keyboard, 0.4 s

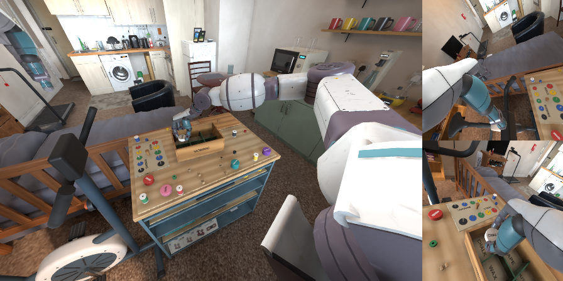R -161 478 606, -8 98 -18, -89 1 46, 24, tips 22 27 153, 23 88 154, 9 56 79. L -491 128 430, 0 100 0, 73 0 -68, 119, tips 22 14 152, 30 -130 154, 6 -130 154. Camera 620, 0 64 77, 100 0 0

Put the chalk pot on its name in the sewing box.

R> d2 f2 s7 x15
